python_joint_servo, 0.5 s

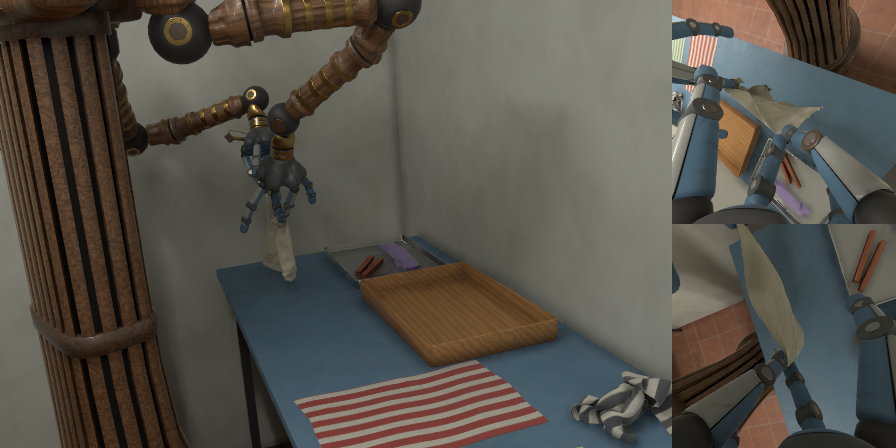R joints 32 97 -134 138 38 -40 -146, 413 -29 279, 10 37 -92, 7 -93 -36, 0, tips 0 -5 181, 116 0 177, -3 12 184, -116 0 177. L joints 66 50 -91 117 82 -96 6, 496 147 318, -25 -44 -86, -72 68 -14, 0, tips 0 9 182, 123 0 175, 0 -7 182, -116 0 177. Torso joints 583. Base. Camera -579 -1548 725, 59 76 -26, 77 -63 -8
right.servo_j([0.563, 1.695, -2.335, 2.409, 0.666, -0.703, -2.553])
right.gripper.move(0.000)
right.move_thumb(0.000, -0.005, 0.181)
right.move_index(0.116, 0.000, 0.177)
right.move_middle(-0.003, 0.012, 0.184)
right.move_ring(-0.116, 0.000, 0.177)
left.servo_j([1.152, 0.872, -1.588, 2.044, 1.427, -1.675, 0.102])
left.gripper.move(0.000)
left.move_thumb(0.000, 0.009, 0.182)
left.move_index(0.123, 0.000, 0.175)
left.move_middle(0.000, -0.007, 0.182)
left.move_ring(-0.116, 0.000, 0.177)
torso.move(0.583)
base.move(0.000, 0.000, 0.000)

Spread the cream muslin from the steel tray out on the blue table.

right.move_thumb(0.000, 0.017, 0.169)
right.move_index(0.116, 0.000, 0.176)
right.move_middle(0.000, -0.022, 0.163)
left.gripper.move(0.001)
left.move_thumb(0.000, -0.015, 0.167)
left.move_index(0.130, 0.000, 0.170)
left.move_middle(0.000, 0.024, 0.163)
left.move_ring(-0.116, 0.000, 0.176)
